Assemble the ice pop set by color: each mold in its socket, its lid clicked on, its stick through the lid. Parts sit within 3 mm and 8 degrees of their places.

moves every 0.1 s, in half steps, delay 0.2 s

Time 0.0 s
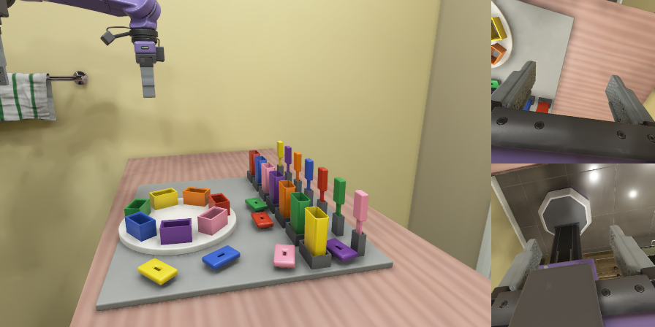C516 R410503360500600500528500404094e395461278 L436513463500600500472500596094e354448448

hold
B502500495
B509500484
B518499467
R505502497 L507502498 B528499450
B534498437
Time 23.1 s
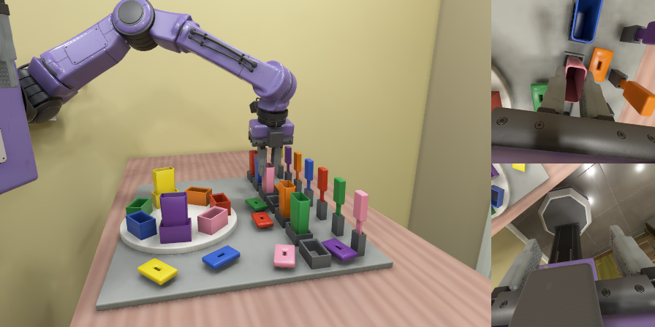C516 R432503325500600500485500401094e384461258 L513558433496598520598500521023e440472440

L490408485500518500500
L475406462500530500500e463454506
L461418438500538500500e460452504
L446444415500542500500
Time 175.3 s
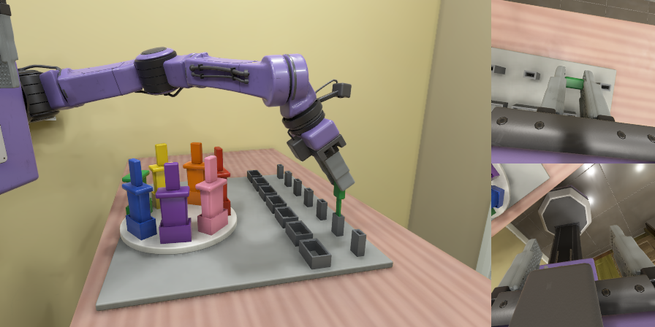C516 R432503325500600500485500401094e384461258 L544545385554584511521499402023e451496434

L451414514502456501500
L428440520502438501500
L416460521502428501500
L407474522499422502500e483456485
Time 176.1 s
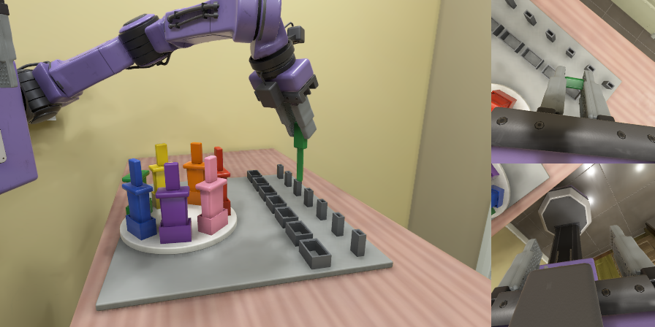C516 R432503325500600500485500401094e384461258 L522525390536584540576499435023e446479431

L400486518501420502500
L398484518499420502500
L398486518500420500500e464448482
L398486518500420500500e461450485
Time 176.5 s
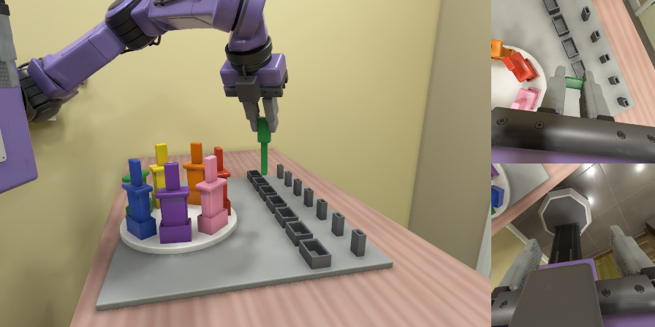C516 R432503325500600500485500401094e384461257 L505523393514584552597499475023e441470426

L398486516499420502500e458452487
L399486514499420502500e453450489
L400486510499420502500e452450495
L400486510500420500500e450452501
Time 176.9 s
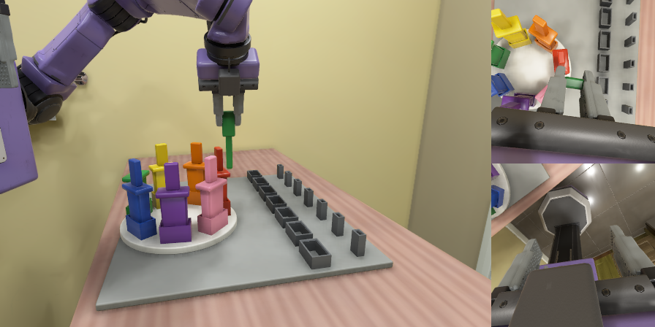C516 R432503325500600500485500401094e384461258 L488520396489584552598499521023e434461424

L400486510500420500500
L400486510499420502500
L400486508499420502500
L401488506499420502500
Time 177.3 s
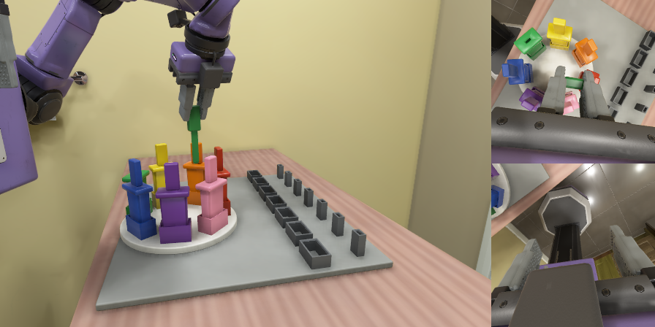C516 R432503325500600500485500401094e384461258 L471518397468585542578499562023e424453425

L403492505500420500500e436462536
L403500505500420500500
L410510504500424500500
L426524505499436502500
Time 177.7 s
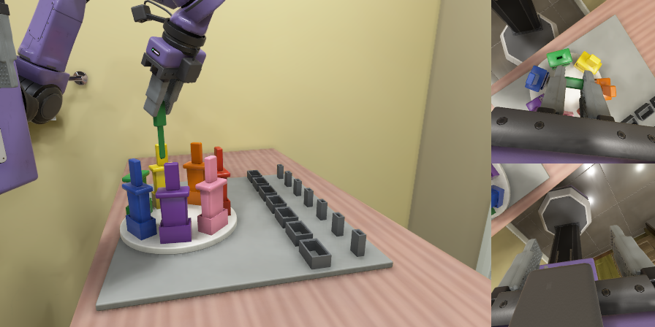C516 R432503325500600500485500401094e384461258 L454516398452585523542499591023e413446431

L448536502499454502500
L471530500500474500500
L487518501500488500500
hold
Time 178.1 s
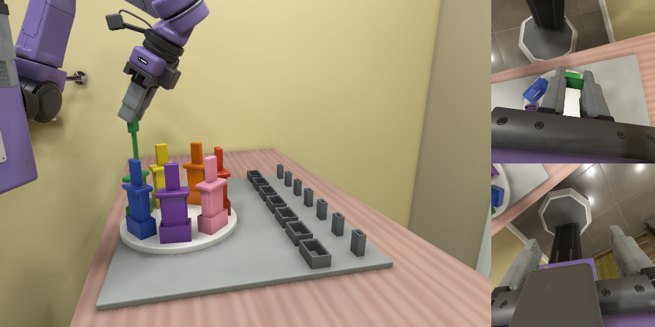C516 R432503325500600500485500401094e384461258 L443521399447585507513499599023e406443435

hold
hold
L500510500
L500522500
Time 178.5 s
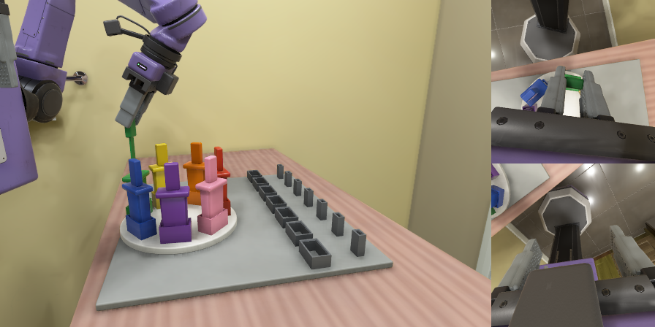C516 R432503325500600500485500401094e384461258 L443522399447585506511499599023e406443436

L500538500
L500550500
L502564501501500498500
L500574500
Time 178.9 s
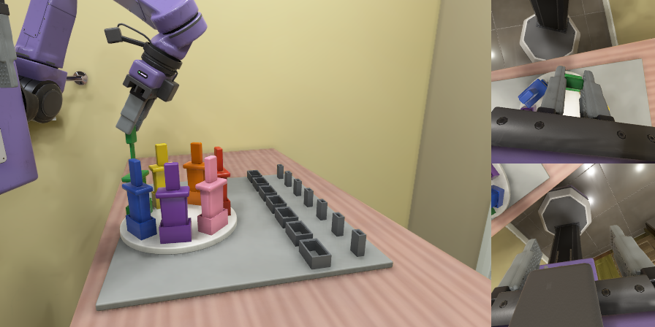C516 R432503325500600500485500401094e384461258 L443527399447585507511499599023e408444435

L500570500
L500554500
L500532500
hold
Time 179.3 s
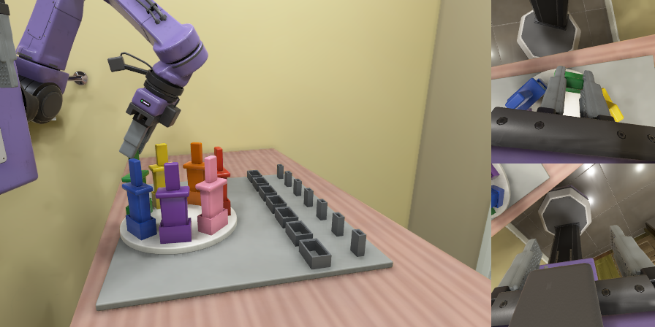C516 R432503325500600500485500401094e384461258 L443539399447585507511499599023e413446434

hold
hold
hold
L500500500500500500510
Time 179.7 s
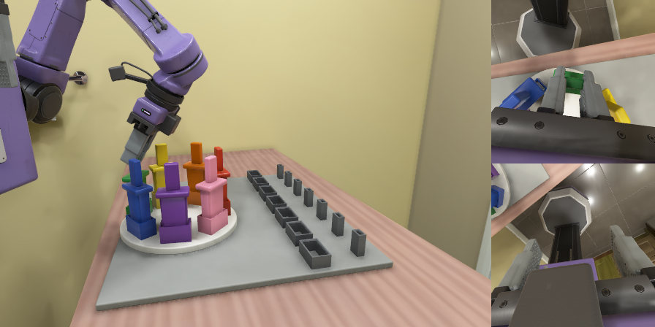C516 R432503325500600500485500401094e384461258 L443540399448585507511499599023e414446434

hold
hold
hold
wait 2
L500480500
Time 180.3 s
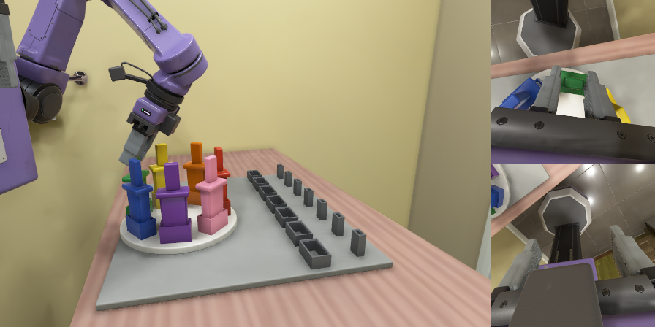C516 R432503325500600500485500401094e384461258 L443540399448585507511499599033e414446434

L500456500
L503424505
L508406515e465484522
L522404539
L540416565
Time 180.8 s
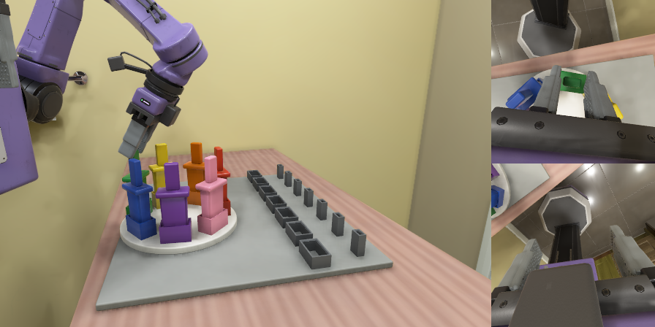C516 R432503325500600500485500401094e384461258 L443532399448585507511499599033e409444435

L554436585
L558452591499500502540
L549474580501500502540
L537494562502500501540
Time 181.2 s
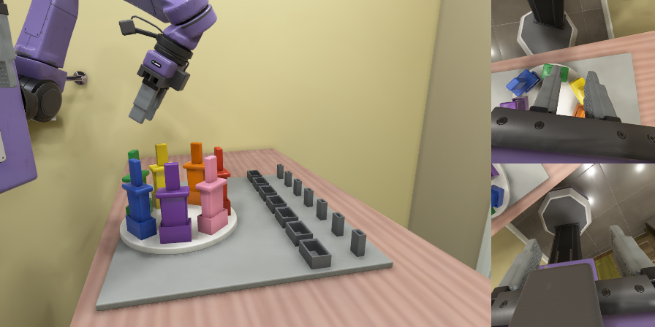C516 R432503325500600500485500401094e384461257 L450518410448585506511500599033e407444441

L521504537502500501540
L510504517500500500540
L503502505500500500526
L500500500
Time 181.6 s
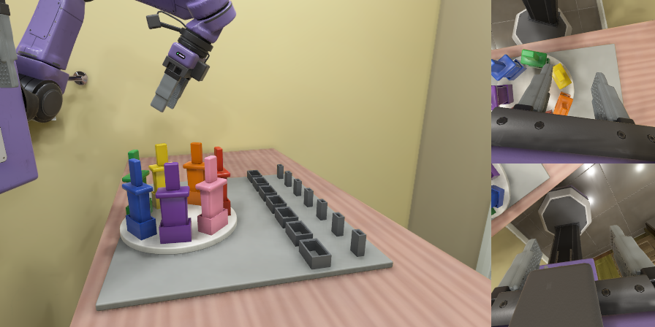C516 R432503325500600500485500401094e384461257 L456516419448585506511500599073e409445443

hold
hold
hold
hold
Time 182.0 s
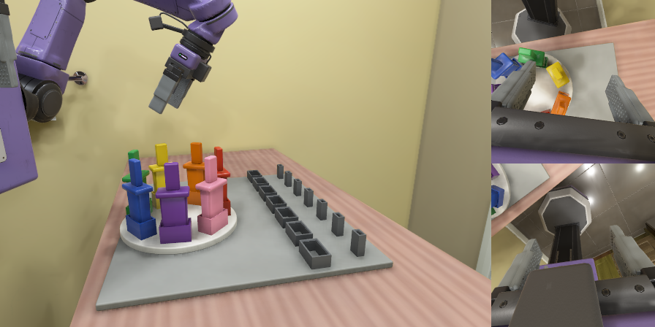C516 R432503325500600500485500401094e384461257 L456517420448585506511500599094e409445443

hold
hold
hold
hold
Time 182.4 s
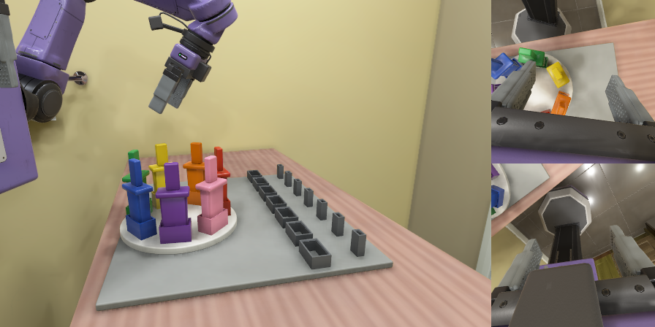C516 R432503325500600500485500401094e384461257 L456517420448585506511500599094e409445443

hold
hold
hold
hold
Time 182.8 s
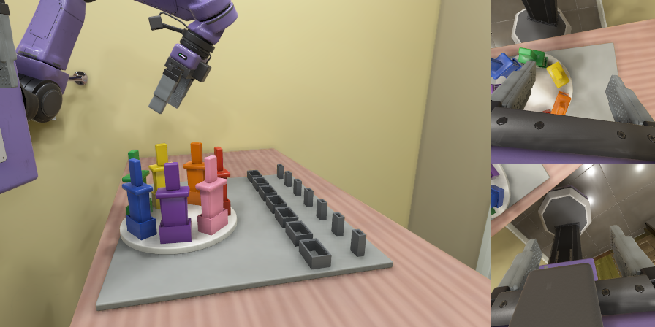C516 R432503325500600500485500401094e384461257 L456517420448585506511500599094e409445443

done
